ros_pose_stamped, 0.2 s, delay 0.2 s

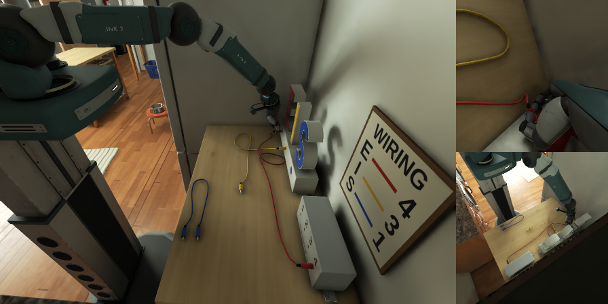R 680 329 30, 46 -41 -79, -1 89 -46, 0, tips 23 37 104, 19 56 107, 6 45 63. Base. Camera 503 -454 541, -5 78 -62, 100 5 -3
pose: {position: {x: 0.6802, y: 0.3290, z: 0.0304}, orientation: {x: -0.064, y: 0.943, z: -0.231, w: 0.230}}
gripper: {position: 0.0000}
thumb: {thumb_x: 0.0226, thumb_y: 0.0369, thumb_z: 0.1039}
index: {index_x: 0.0190, index_y: 0.0557, index_z: 0.1074}
middle: {middle_x: 0.0064, middle_y: 0.0449, middle_z: 0.0628}
base: {forward: 0.0000, left: 0.0000, turn_left: 0.000}

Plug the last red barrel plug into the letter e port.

pose: {position: {x: 0.6889, y: 0.3299, z: 0.0368}, orientation: {x: -0.060, y: 0.944, z: -0.228, w: 0.231}}
thumb: {thumb_x: 0.0213, thumb_y: 0.0586, thumb_z: 0.0899}
index: {index_x: 0.0238, index_y: 0.0330, index_z: 0.0903}
middle: {middle_x: 0.0064, middle_y: 0.0444, middle_z: 0.0632}
base: {forward: -0.0001, left: 0.0000, turn_left: 0.000}
